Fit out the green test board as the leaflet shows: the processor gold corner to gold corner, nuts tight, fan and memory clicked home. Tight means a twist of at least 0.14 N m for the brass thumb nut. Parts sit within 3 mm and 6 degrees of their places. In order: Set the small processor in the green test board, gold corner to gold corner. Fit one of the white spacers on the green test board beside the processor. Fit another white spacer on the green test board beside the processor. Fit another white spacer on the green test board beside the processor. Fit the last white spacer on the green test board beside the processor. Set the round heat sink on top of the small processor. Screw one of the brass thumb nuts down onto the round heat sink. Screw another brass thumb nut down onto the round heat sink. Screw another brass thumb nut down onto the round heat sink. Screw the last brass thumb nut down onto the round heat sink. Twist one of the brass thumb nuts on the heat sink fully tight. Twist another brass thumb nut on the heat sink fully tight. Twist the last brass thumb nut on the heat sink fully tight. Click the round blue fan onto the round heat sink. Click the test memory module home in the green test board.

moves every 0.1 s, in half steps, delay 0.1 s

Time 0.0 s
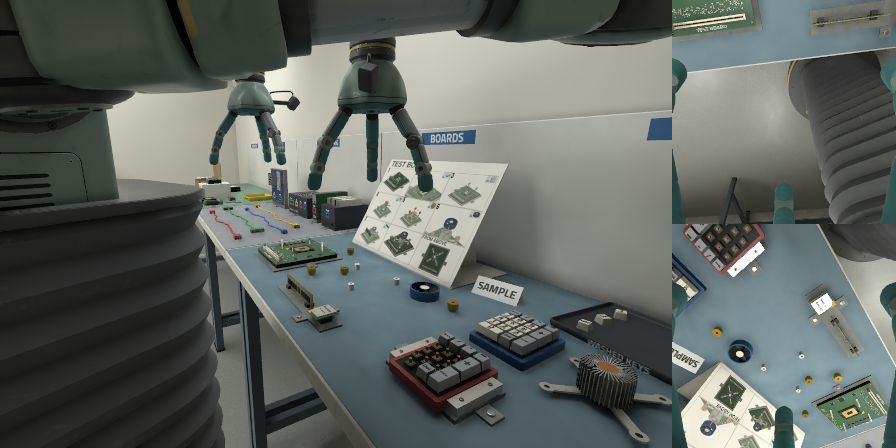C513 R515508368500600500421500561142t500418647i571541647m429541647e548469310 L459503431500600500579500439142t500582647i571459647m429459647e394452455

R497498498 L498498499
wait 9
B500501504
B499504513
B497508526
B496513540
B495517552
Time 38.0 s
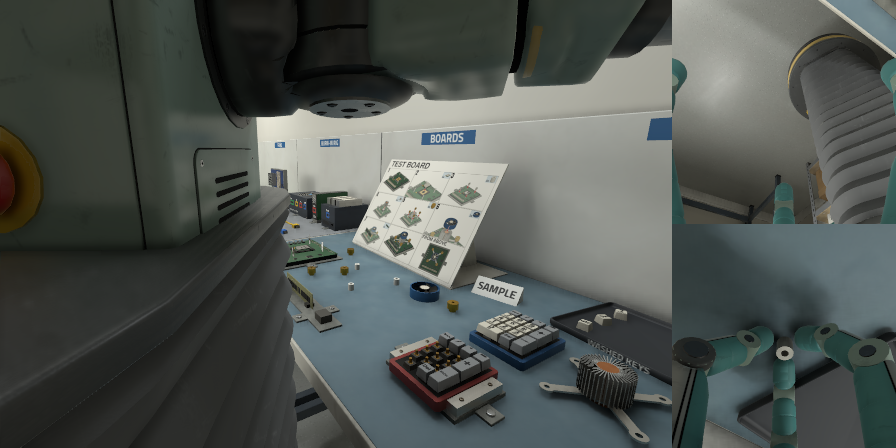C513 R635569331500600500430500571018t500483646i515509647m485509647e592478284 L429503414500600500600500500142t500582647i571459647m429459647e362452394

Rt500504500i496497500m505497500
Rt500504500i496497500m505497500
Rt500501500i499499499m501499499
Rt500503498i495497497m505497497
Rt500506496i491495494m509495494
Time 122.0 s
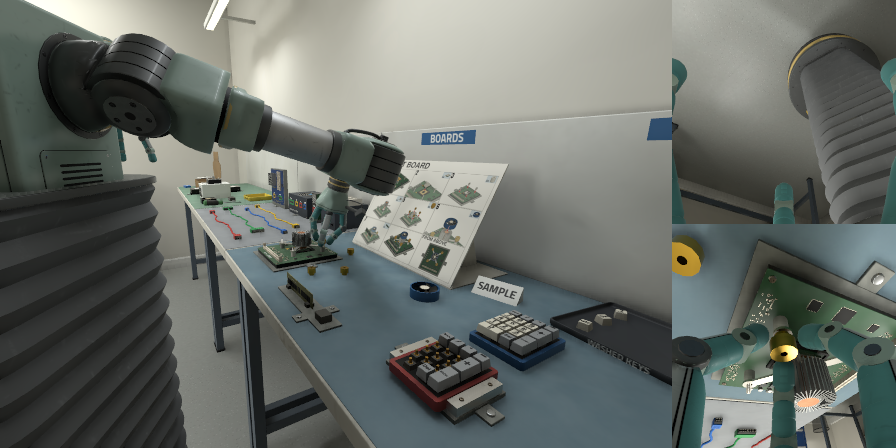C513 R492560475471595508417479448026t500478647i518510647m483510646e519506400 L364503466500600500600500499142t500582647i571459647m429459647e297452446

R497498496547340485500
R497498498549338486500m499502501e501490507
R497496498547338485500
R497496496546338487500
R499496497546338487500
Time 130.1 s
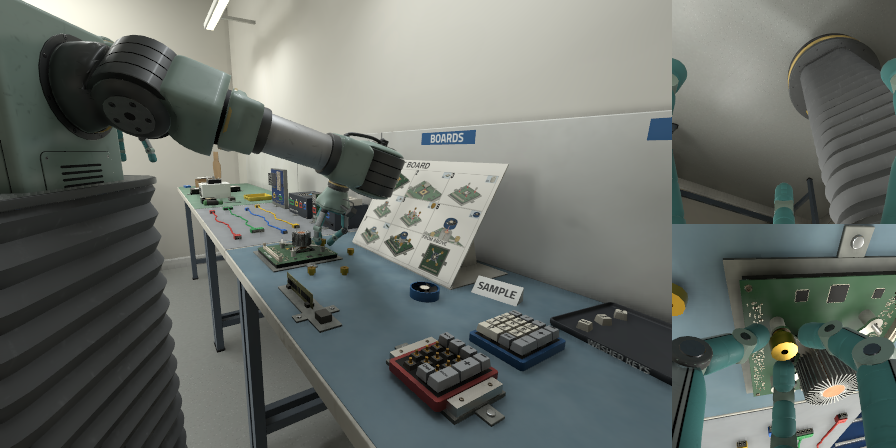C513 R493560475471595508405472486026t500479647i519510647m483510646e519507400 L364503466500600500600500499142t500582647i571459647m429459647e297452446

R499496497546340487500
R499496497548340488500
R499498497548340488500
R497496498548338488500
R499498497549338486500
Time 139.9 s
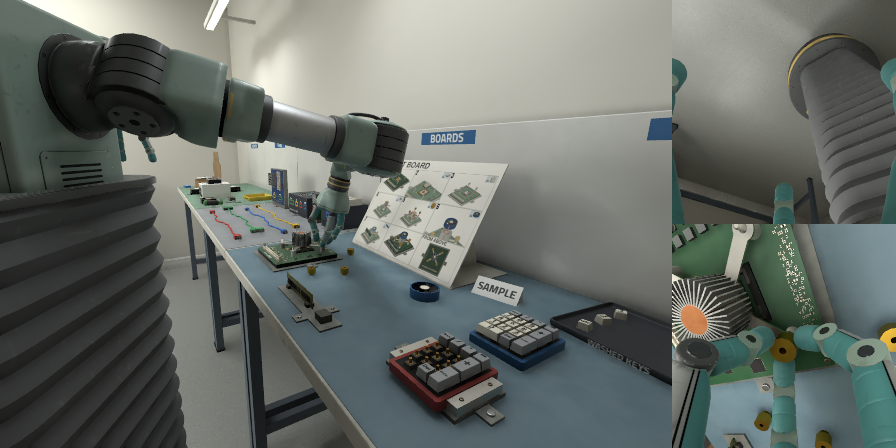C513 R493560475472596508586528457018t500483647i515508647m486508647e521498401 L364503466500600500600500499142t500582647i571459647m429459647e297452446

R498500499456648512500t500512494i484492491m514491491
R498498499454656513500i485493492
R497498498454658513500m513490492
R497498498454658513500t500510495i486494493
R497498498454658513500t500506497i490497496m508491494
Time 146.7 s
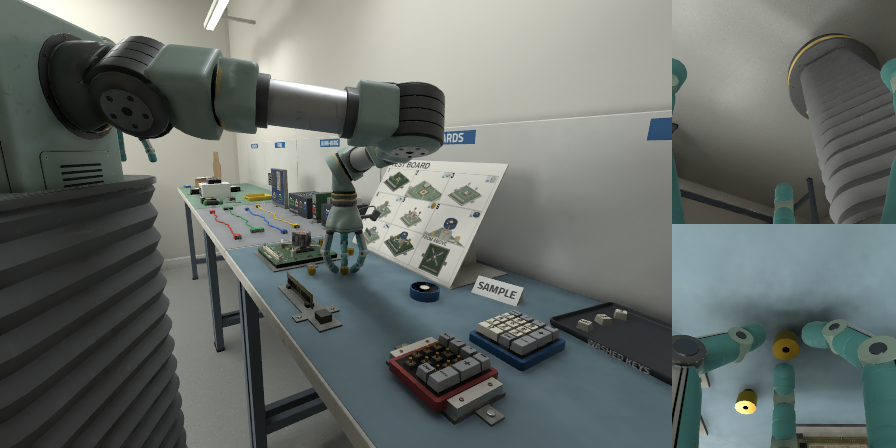C513 R507568441500600500499500400032t500476646i521512647m479512647e530489377 L364503466500600500600500499142t500582647i571459647m429459647e297452446

R497500496
R497498496
hold
hold
Rt500504500i496498500m505497500
Rt500505500
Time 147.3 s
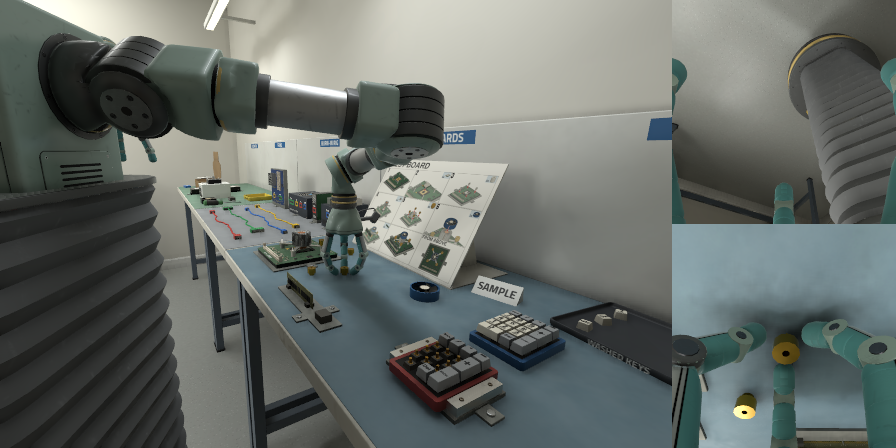C513 R507569441500600501499501400032t500476646i521512647m479512647e530489377 L364503466500600500600500499142t500582647i571459647m429459647e297452446

Ri495498500m505497499
Rt500505500i495497500m506497499
Rt500505500i495497500m505497500
Rt500505500i495497500
Rt500501500i498499499m502499499
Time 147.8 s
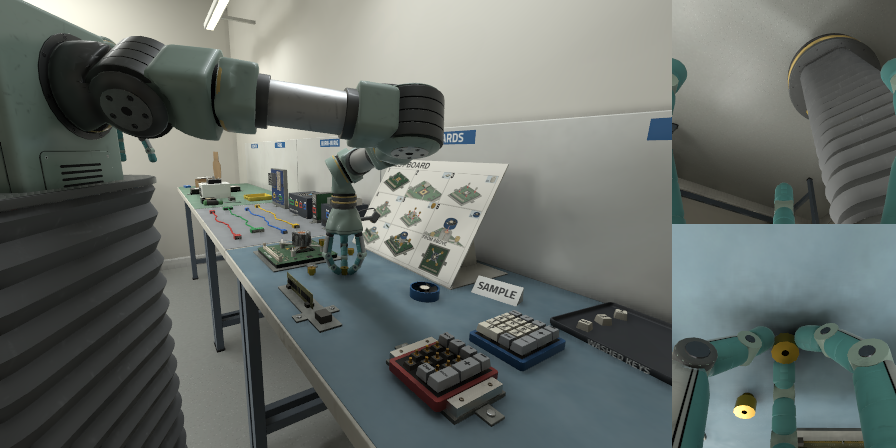C513 R507569441500600501499501400018t500483647i515509647m486508647e530489377 L364503466500600500600500499142t500582647i571459647m429459647e297452446

Rt500504498i493496496m507496496
Rt500508495i488493492m512493492
Rt500511494i485492491m514492491
Ri486493493m514493492
hold
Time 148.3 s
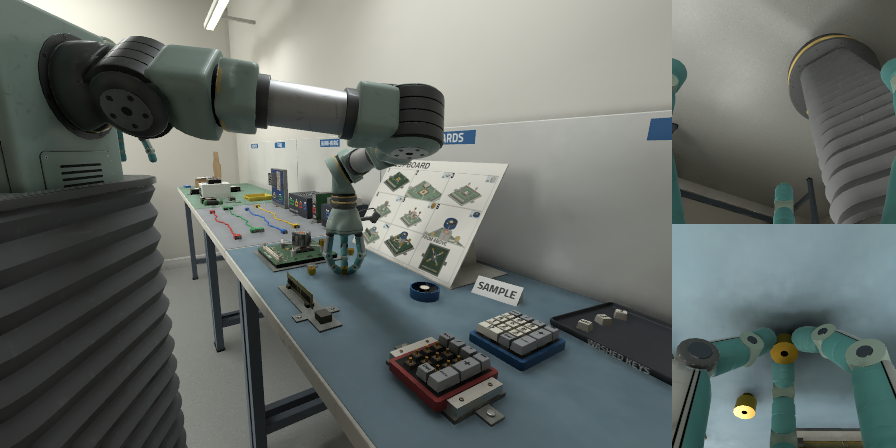C513 R507569441500600501499501400015t500485646i514507646m487507646e530489377 L364503466500600500600500499142t500582647i571459647m429459647e297452446

hold
R498476499
R497452501500496500500
R492420507500478500500
R480398516500456500500
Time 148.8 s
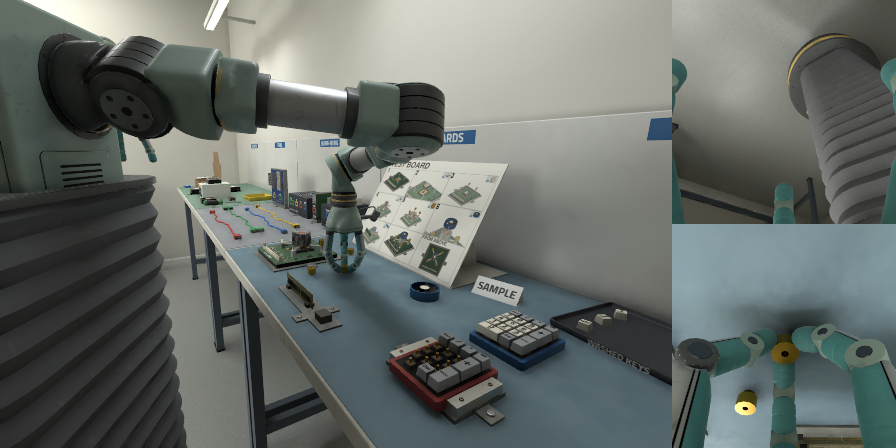C513 R507567441500600501499501400015t500485646i514508646m487508646e530488376 L364503466500600500600500499142t500582647i571459647m429459647e297452446

R453394540500430500500
R425402566500410500500
R399432590500398500500
R383458607500394500500
R374480615500392500500
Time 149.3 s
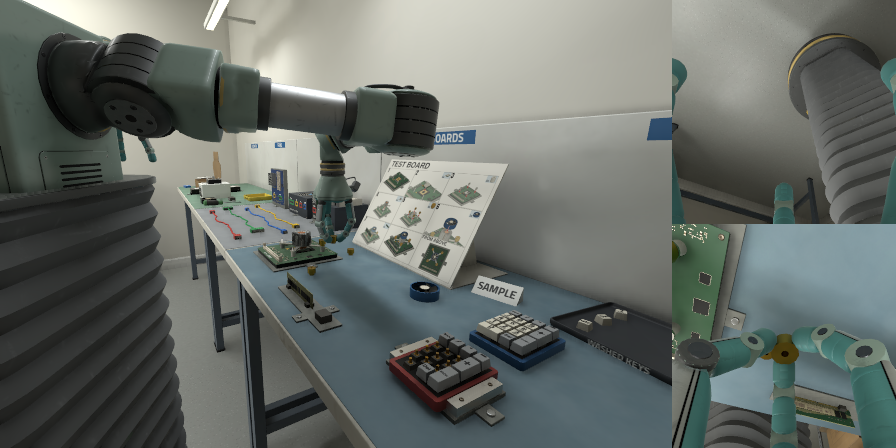C513 R498549449500600501540501408015t500485646i514508646m487508646e528490385 L364503466500600500600500499142t500582647i571459647m429459647e297452446

R370490618500392500500
R370494618501392498500
R375500614503396499500
R390508599503406499500
R410518580502422501500
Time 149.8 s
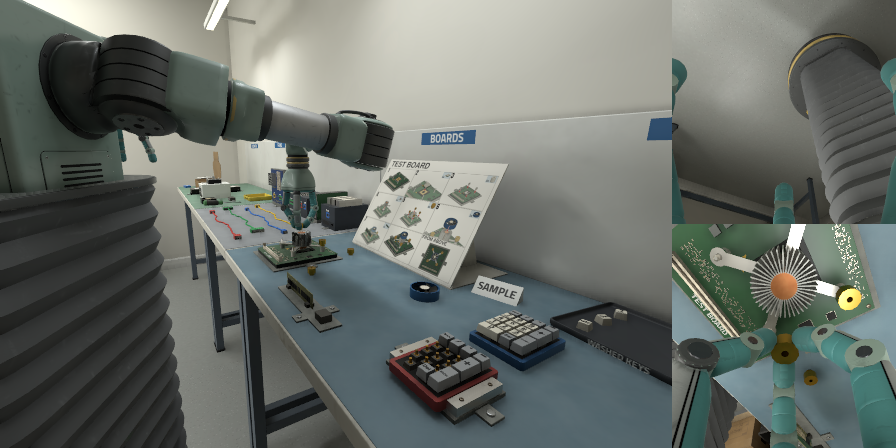C513 R475548471499600500590501456015t500485646i514508646m487508646e515496414 L364503466500600500600500499142t500582647i571459647m429459647e297452446

R436526554502440501500
R458530534502456501500
R477524517502472501500
R489516508500484500500t500509496i486494493m513492493
R496508500500492500500
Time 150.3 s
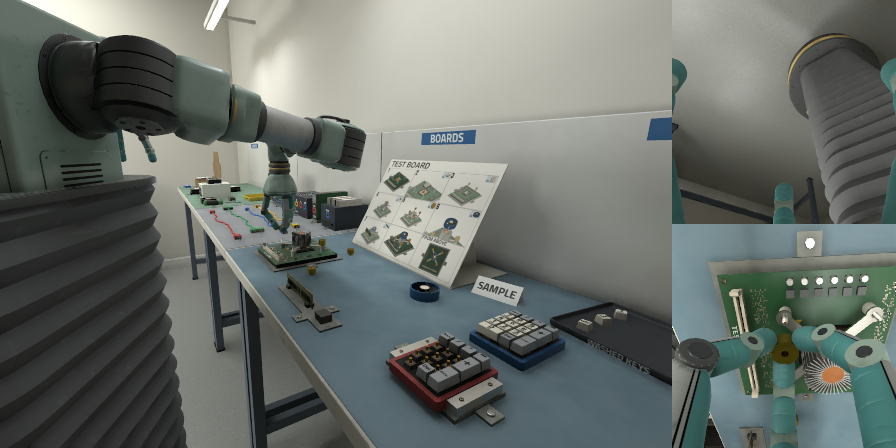C513 R462553483499600500600501495015t500485646i514508646m487508646e505497426 L364503466500600500600500499142t500582647i571459647m429459647e297452446

hold
hold
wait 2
R500498500
R500502500
R502506501
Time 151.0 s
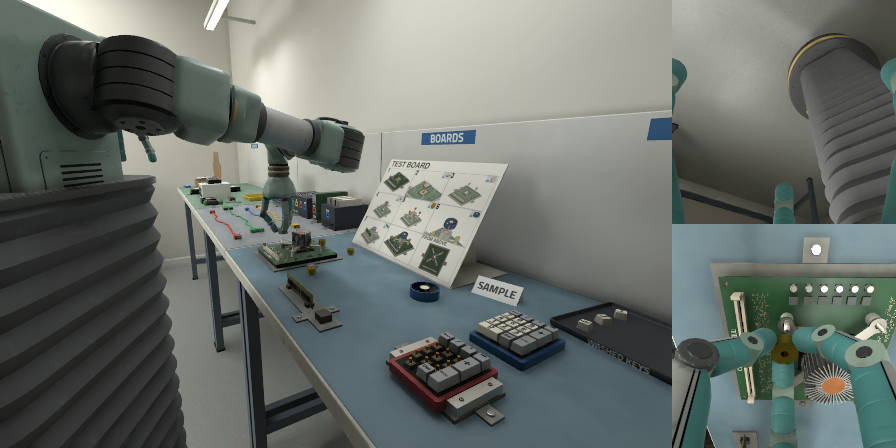C513 R462554483499600500600501499015t500485646i513508646m486507646e504498426 L364503466500600500600500499142t500582647i571459647m429459647e297452446

R501508498
R501510498m514493493
R499512497
R498514499
R497514498
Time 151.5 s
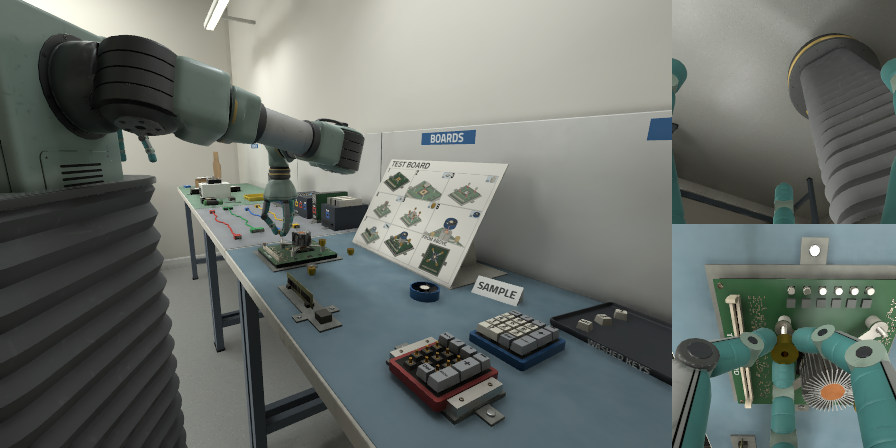C513 R462556484499600500600501499015t500485646i513508646m486507646e504499426 L364503466500600500600500499142t500582647i571459647m429459647e297452446

R497512498
R497512496
R499510497
R499508497m515493492
R498506499
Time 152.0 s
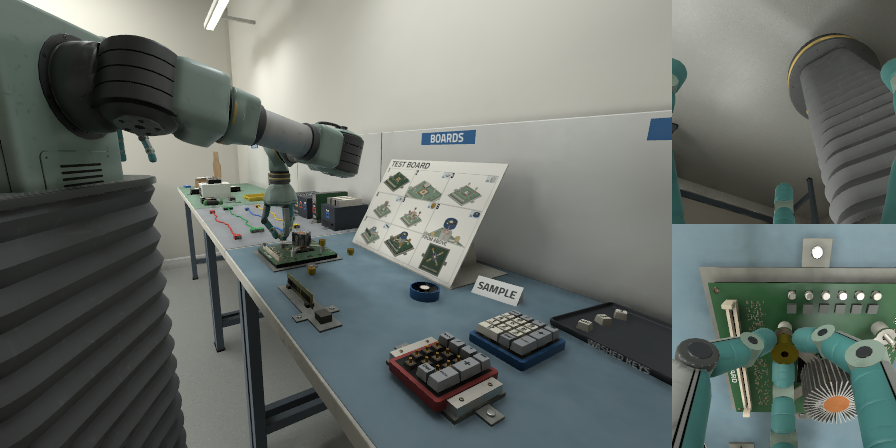C513 R462559483499600500600501499015t500485646i513508646m486507646e504500426 L364503466500600500600500499142t500582647i571459647m429459647e297452446

hold
hold
R499498497
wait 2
R497500498498500487500
R497500498495500476500i488494494m514494493
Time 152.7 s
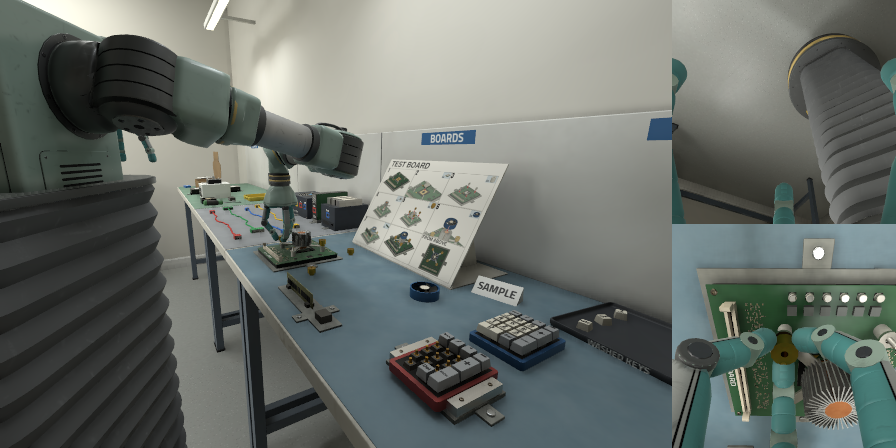C513 R462560483499600500600501499015t500485646i513508646m486507646e504501426 L364503466500600500600500499142t500582647i571459647m429459647e297452446

R494500499492500468500t500508496i488495494m513495493
R494500499491500463500
R494500499491500463500i489495494e450466552
R496500500491500463500t499506497
R498498499493500471500
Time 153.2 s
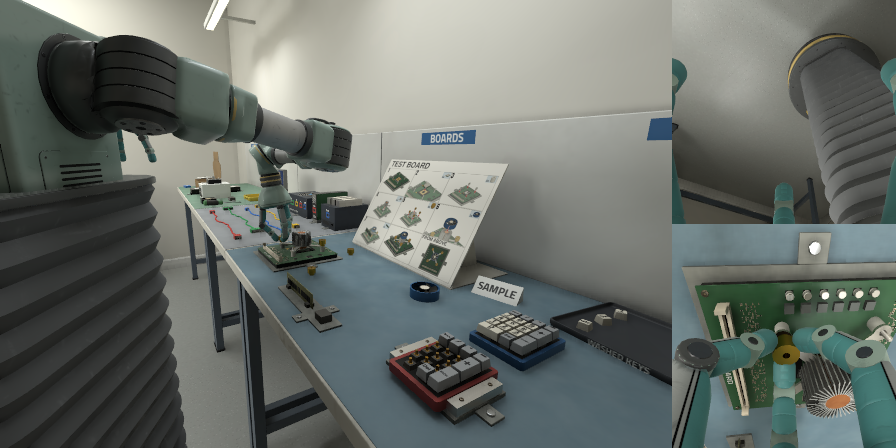C513 R462560484517599496599483499015t500486645i513509646m486509646e498497433 L364503466500600500600500499142t500582647i571459647m429459647e297452446

hold
hold
hold
hold
Rt499505498m513493493
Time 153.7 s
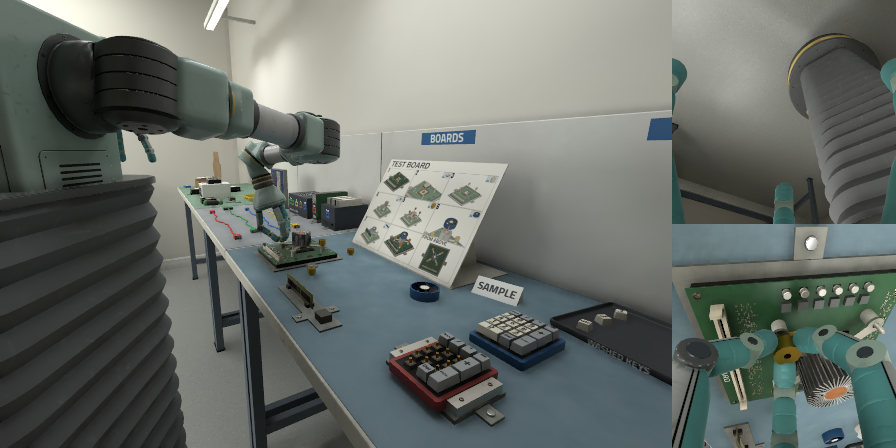C513 R462560484529596493596471500015t500486645i514509646m486509647e493494437 L364503466500600500600500499142t500582647i571459647m429459647e297452446

R501498498503506499500
R501498498514546496500
R501498498527592492500
R501498498538632489500
R501498498544650486500t499505499i488496494m514493492
R501498498546656487500
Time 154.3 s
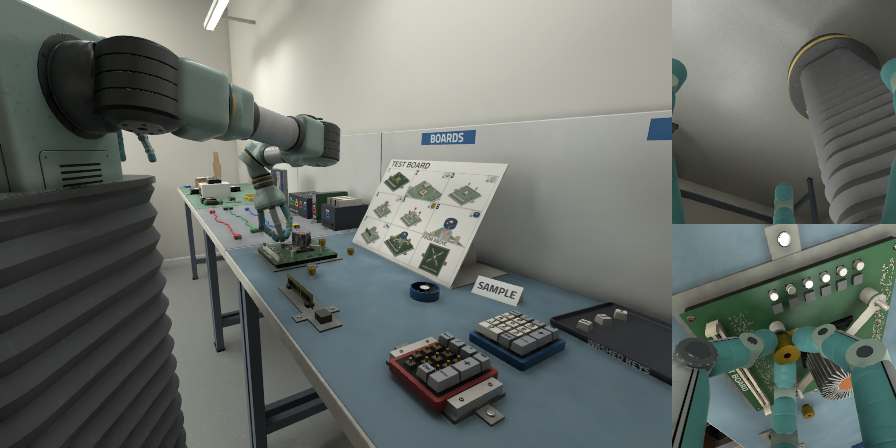C513 R462560484528596492589471465015t500486645i514508646m487509647e493496437 L364503466500600500600500499142t500582647i571459647m429459647e297452446

R499496497546656487500t499505499m512493493e494520499
R499498497546654487500e491512504
R499496497544654486500e494504503
R499498497544654486500i486498494m510492494e494504503
R499496497544654486500e494504503
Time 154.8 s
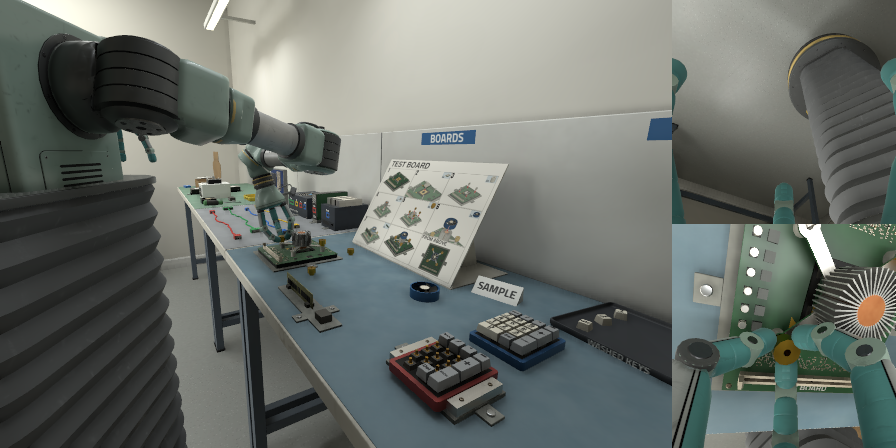C513 R462560484528596492513488402015t500485646i515507647m488509645e493500436 L364503466500600500600500499142t500582647i571459647m429459647e297452446

R499498497544654486500e494504503
R499498497544654486500e494504503
R501498498544654486500e494504503
R501498498544652486500t500508496i486499494m509493496e495508502
R501498498544650486500e498504499
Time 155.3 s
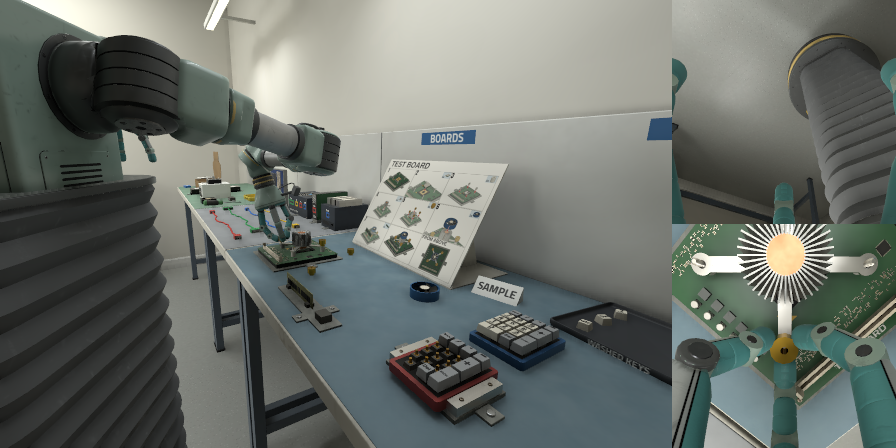C513 R462560484528596491424516437015t500483647i515506647m488508645e492500436 L364503466500600500600500499142t500582647i571459647m429459647e297452446

R499498497544648488500
R499498497544646488500e497504501
R499498497544646488500e497504501
R499498497544648488500i488500496m510493495
R499498497544652486500
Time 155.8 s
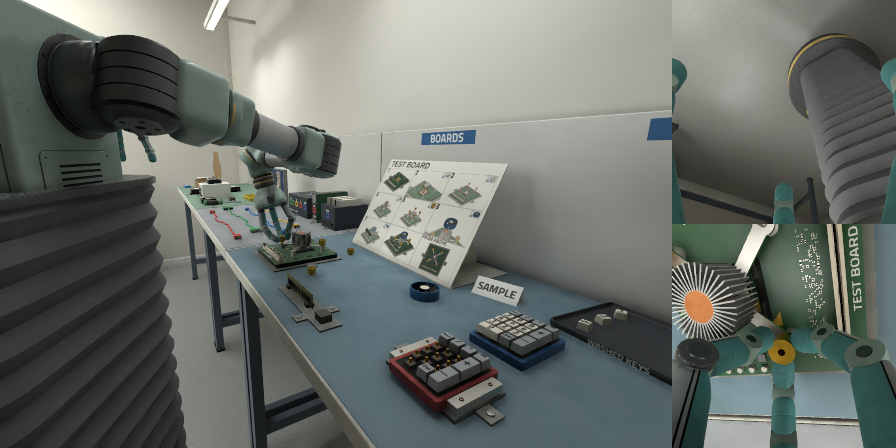C513 R462560483527596492410528532015t500483647i513507645m486507646e493501435 L364503466500600500600500499142t500582647i571459647m429459647e297452446

R500498500544648488500
R500498500534612489500i490499497m512492494
R500498500520568493500
hold
hold
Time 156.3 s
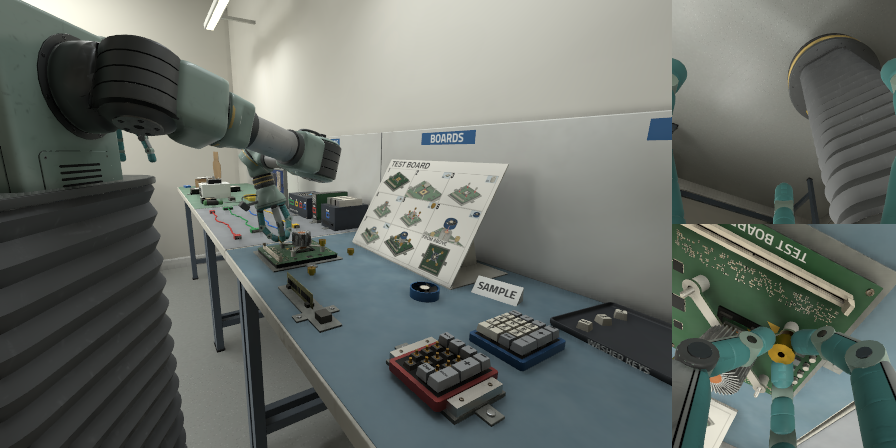C513 R462560483527596492468517593015t500484647i512508645m485507647e492504435 L364503466500600500600500499142t500582647i571459647m429459647e297452446

Rt499509496i492498497m514493492
hold
Rt499506497i494499498m511495494
R501496498t500502499i498500499m503498498e498492503
R501494498498492499500t500499500i500501500m499500500e499484506
R501494498486452504500t500498500i502501500m498501500e503458511
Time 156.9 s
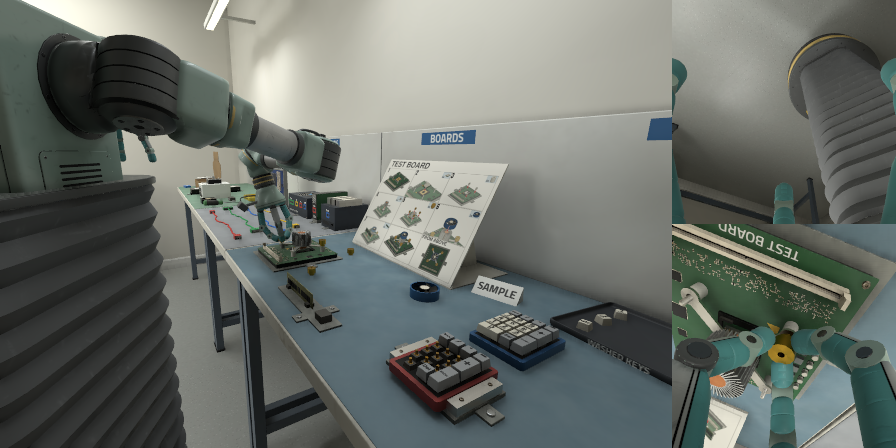C513 R462560483527596492472516595016t500483647i512508645m485507647e492503435 L364503466500600500600500499142t500582647i571459647m429459647e297452446

R501494498473408508500t500497500i502502500m497502500
R501496498462370511500t500497500i502502500m497502500e503432515
R499496497456350512500i502501500
R499496497454344513500
R499496497453342515500
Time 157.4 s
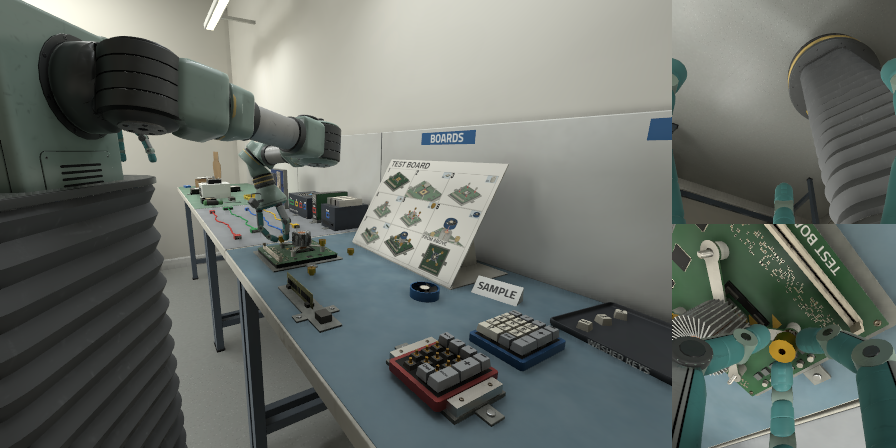C513 R462560484528596492427526563024t500479647i515511646m481509647e493494437 L364503466500600500600500499142t500582647i571459647m429459647e297452446

R499498497451340514500
R499498497453340515500i501500501m500501500
R498496499454338513500i502500501
R498496499454340513500m501501499
R497496496454338513500
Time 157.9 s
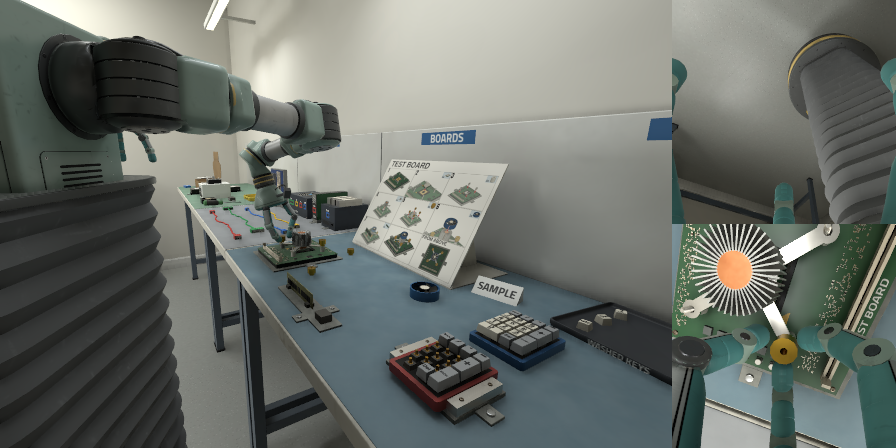C513 R462560484528596491411522460026t500479647i517511646m481510647e493486439 L364503466500600500600500499142t500582647i571459647m429459647e297452446

R497496496452340512500
R499496497454342513500
R499496497454344513500
R499498497454344513500e489480508
R499496497454342513500
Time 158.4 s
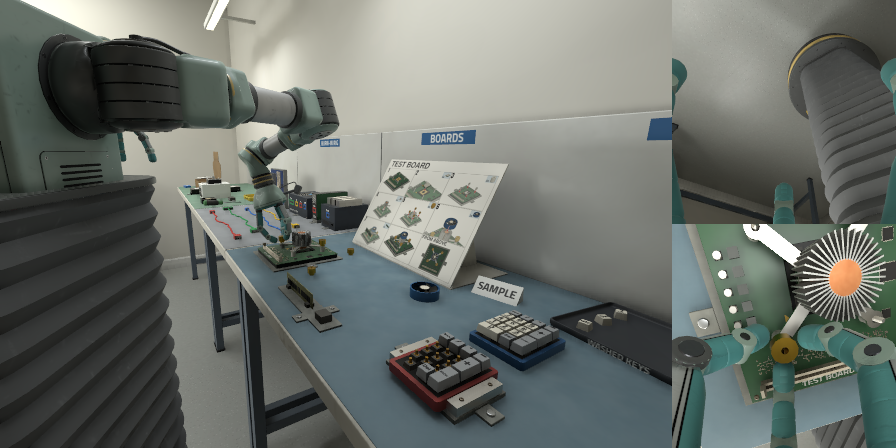C513 R462560484529595492490494401026t500479647i518510646m482510646e491479440 L364503466500600500600500499142t500582647i571459647m429459647e297452446

R499498497454340513500
R501498498454340513500i502500500
R499498497454338513500
R499496497452338512500
R499496497451338514500
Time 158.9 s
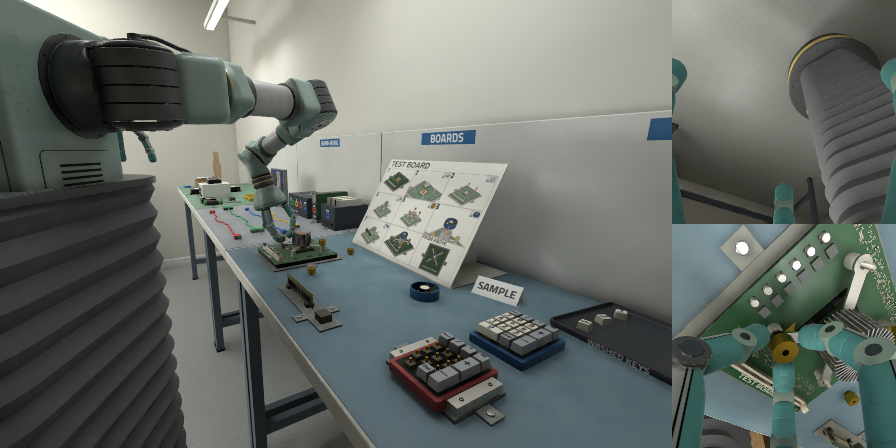C513 R462560484529595493580472447026t500479647i518511646m482510646e489474441 L364503466500600500600500499142t500582647i571459647m429459647e297452446

R499496497452340512500
R499496497453340515500
R499496497454340513500
R499498497451338514500
R499498497452338512500
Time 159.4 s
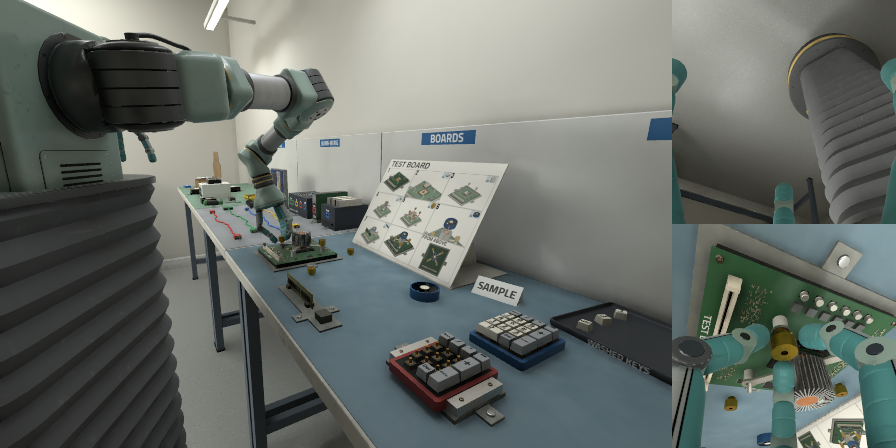C513 R462560483528596493584479551026t500479647i519511646m482510646e487469442 L364503466500600500600500499142t500582647i571459647m429459647e297452446

R501500498452338512500
R501498498454344513500m500502501
R501496498465382510500m500501500
R498496499478428506500
hold
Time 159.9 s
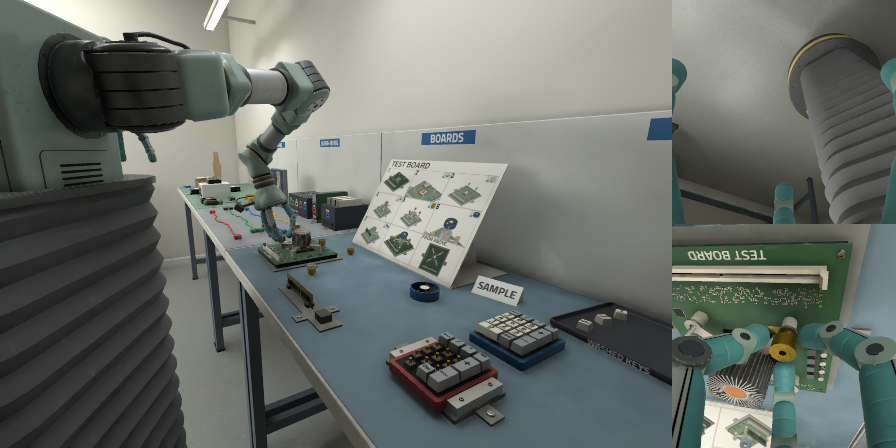C513 R462560484528596493500508600027t500479647i519511646m482511647e485465443 L364503466500600500600500499142t500582647i571459647m429459647e297452446

R498496499497488501500
hold
hold
R499498497t500504499i498499500m502498500
R499500497t500506499i496498500m503498500
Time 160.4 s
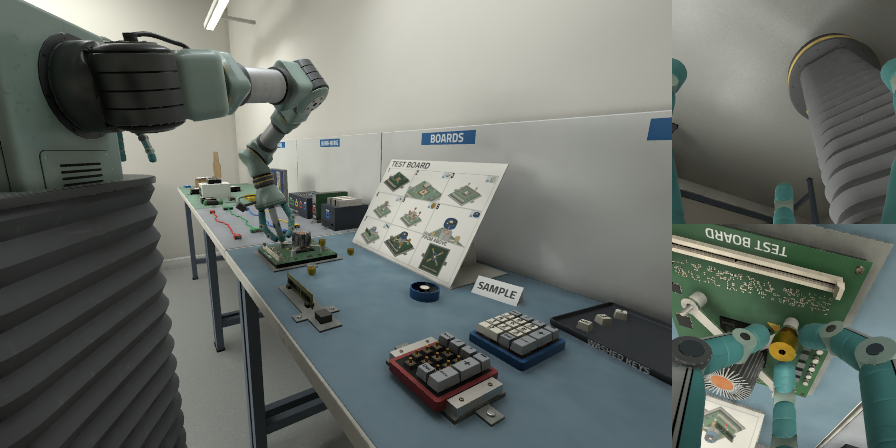C513 R462560484528596493485512598026t500479647i519511646m482511646e484464443 L364503466500600500600500499142t500582647i571459647m429459647e297452446

Rt500505500m503498500
R500502496503508499500t500499500i496498500m504498500
R499500497514546496500i499499500m504498500
R499500497527592492500i501500500m504498500e510530499
R499500497538630489500t500503499i497498499m502498499e520540493
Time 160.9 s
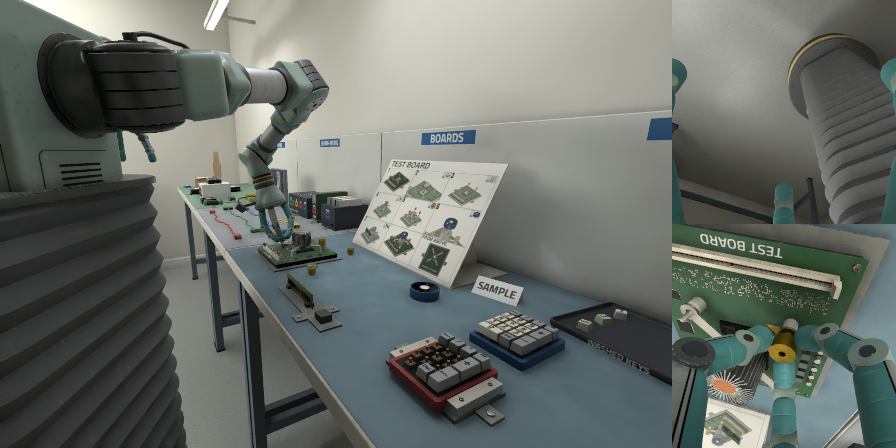C513 R462560484528596493495509599019t500481646i516509647m486509647e484465443 L364503466500600500600500499142t500582647i571459647m429459647e297452446

R500500496545650489500t500507498i492496497m506496496
R500498496546658487500t500510497i489494495m510493494
R498496495548660488500t500509497i490495495m510492494
R497496496548662488500t500506497i492496496m507492495
R499496497549662486500t500505498i493496496m504492496
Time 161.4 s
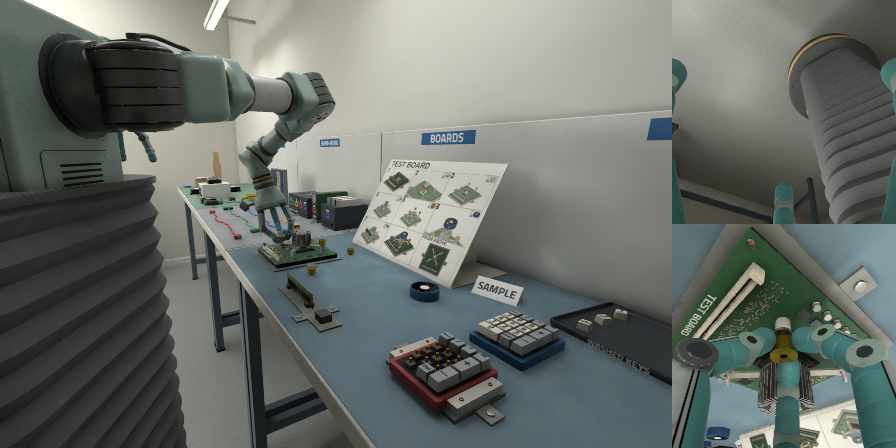C513 R462561483528596493579481559015t500484646i514508646m489511646e488471442 L364503466500600500600500499142t500582647i571459647m429459647e297452446

R499496497549662486500t500504498i493497496m503492496
R499496497547660485500m504491496
R499498497547658485500
R499498497546658487500
R499498497546658487500
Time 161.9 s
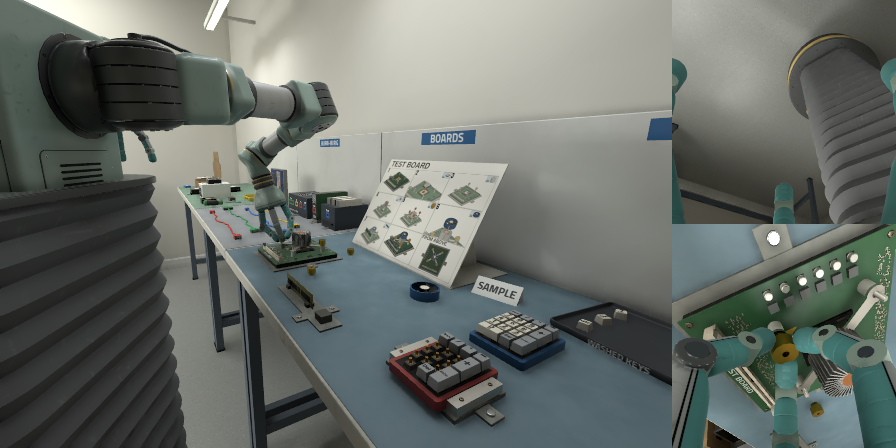C513 R462560483529595492585471456016t500484646i514509646m487509646e490476441 L364503466500600500600500499142t500582647i571459647m429459647e297452446

R499498497546658487500
R499498497547660485500m504494497
R498498499547660485500
R499498497547662485500t500507498i492496496m505494498
R500498500547658485500t500506498i493497496m503495499
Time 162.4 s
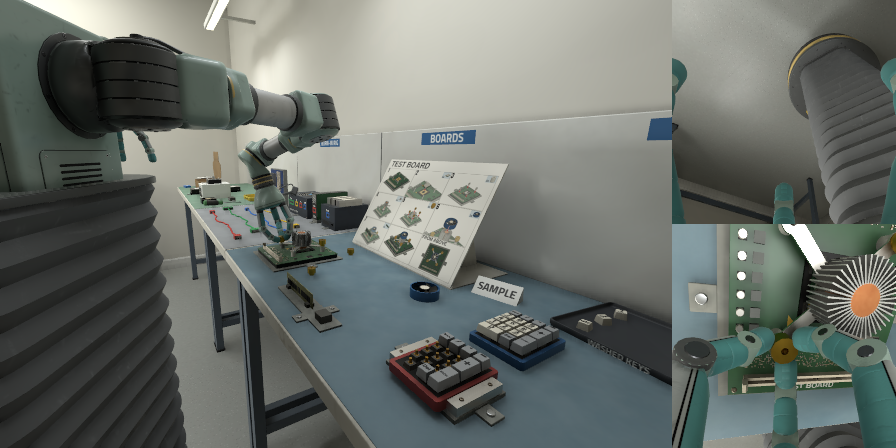C513 R462561483529595491501491400016t500483646i514508646m488509645e491482440 L364503466500600500600500499142t500582647i571459647m429459647e297452446

R501498498541634488500t500507497i491496496m504495499
R501498498531604490500t500508496i491495495m505494498
R501498498523576492500t500509496i490494495m506493497
R501498498519562495500
R501498498516556495500
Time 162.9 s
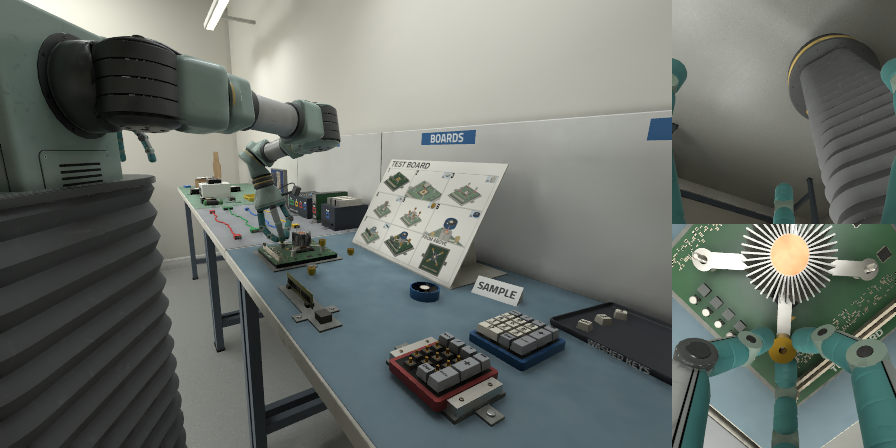C513 R462560483528596491431514429015t500483647i513507646m488509645e492487439 L364503466500600500600500499142t500582647i571459647m429459647e297452446

R501498498516556495500
R501498498524580493500
R501498498534612489500
R501498498542638487500
R501498498544654486500
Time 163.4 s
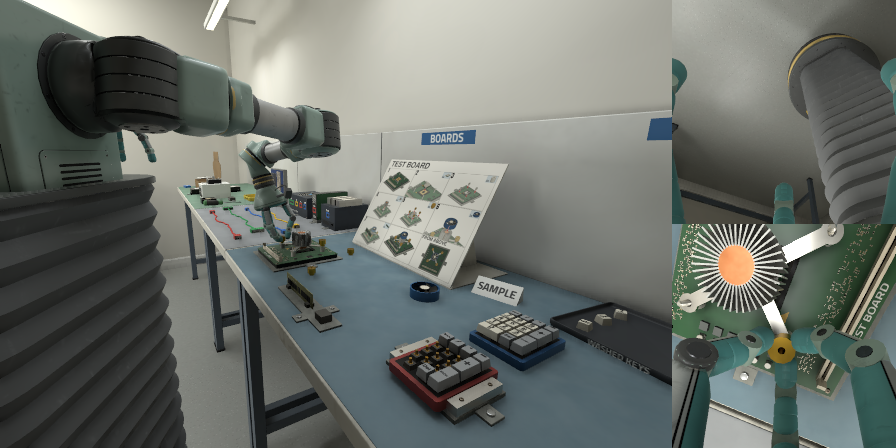C513 R462560483527596491407524474015t500483647i513507645m488509645e493490438 L364503466500600500600500499142t500582647i571459647m429459647e297452446

R502498497546658487500t500510495i492496496m505493497
R502498497546660487500
R502498497547660485500
R502498497546656487500
R502498497536620488500
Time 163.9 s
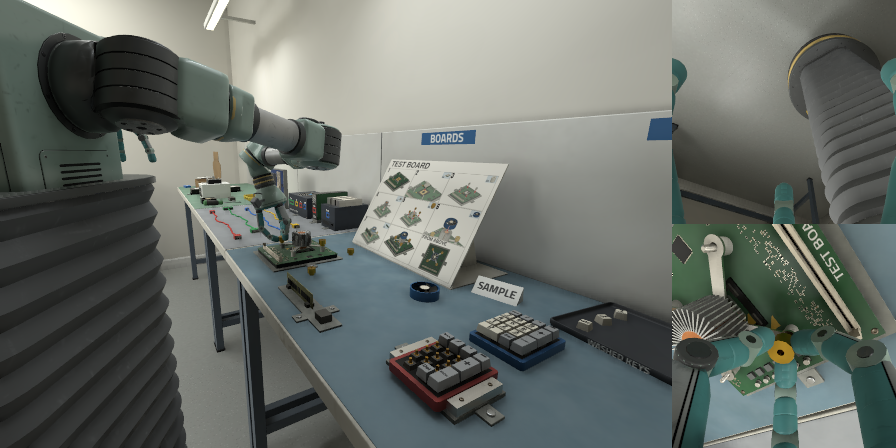C513 R462560484527596492435524572015t500483647i512508644m487509646e493497436 L364503466500600500600500499142t500582647i571459647m429459647e297452446

R502500497522574494500i494495497m507492495
R502500497509534496500
hold
hold
hold
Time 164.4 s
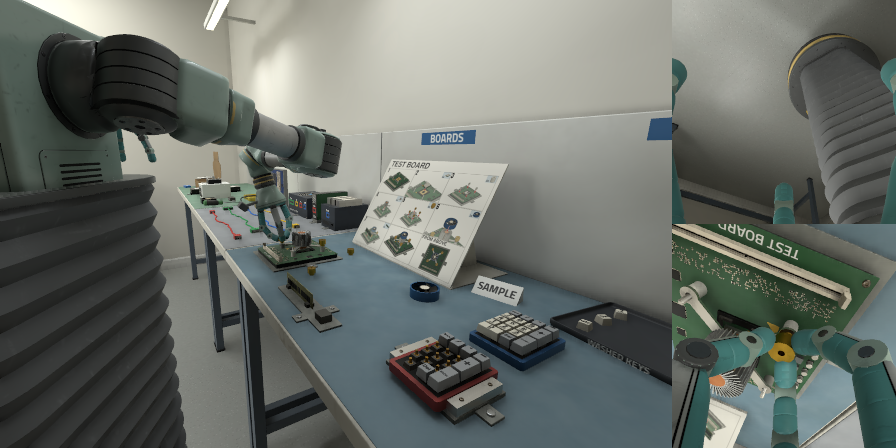C513 R462560484527596492472515595015t500484646i512508644m487509646e493501435 L364503466500600500600500499142t500582647i571459647m429459647e297452446

R500496496t500508496i495495498m505493496
R500494496498490499500t500503499i498498500m502497499
R500494496486452504500t500499500i501500500m499500500e501476507
R500496496473406508500t500498500i502501500m498501500
R500496496460368510500t500497500m498501500e497442517
R499496497455348511500i502500500
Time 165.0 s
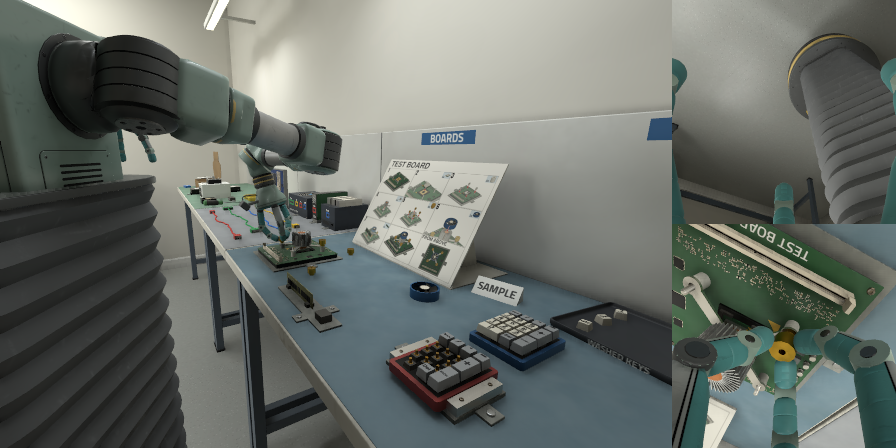C513 R462560484527596493457519588019t500482646i514510645m486510647e493499436 L364503466500600500600500499142t500582647i571459647m429459647e297452446

R498496499454342513500
R498496499454340513500
R499496497454340513500
R499496497454340513500m498501500
R499496497452340512500t500499500i501500501
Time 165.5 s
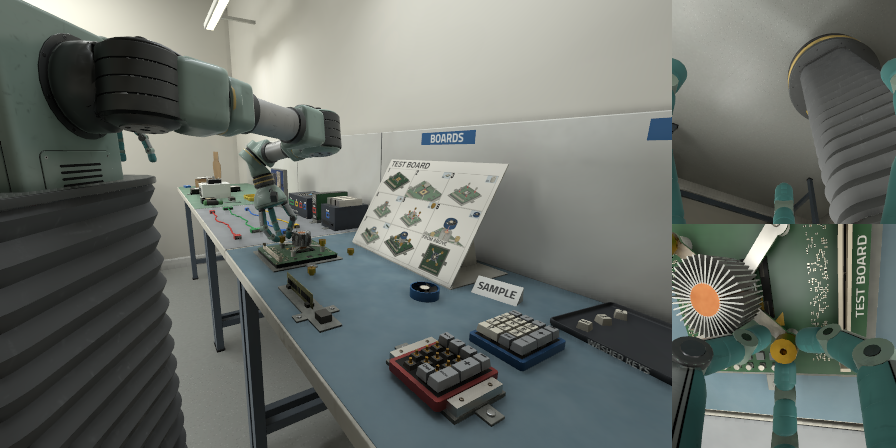C513 R462560483528596492404528503022t500480647i515510645m484510647e493489438 L364503466500600500600500499142t500582647i571459647m429459647e297452446

R499498497451340514500
R498496499451338514500i501500501m499500500
R498496499453340515500i501500501
R498496499454342513500
R499498497454344513500i501500500
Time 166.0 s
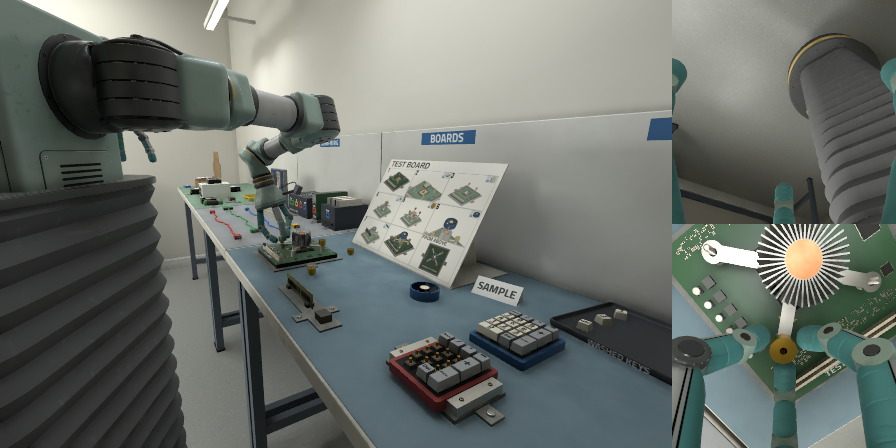C513 R462560483528595491452506413025t500479647i517510646m482511647e492482440 L364503466500600500600500499142t500582647i571459647m429459647e297452446

R499498497454342513500e489480508
R499496497454342513500
R499498497454340513500
R499498497454340513500i503500501
R499498497453338515500i501500501
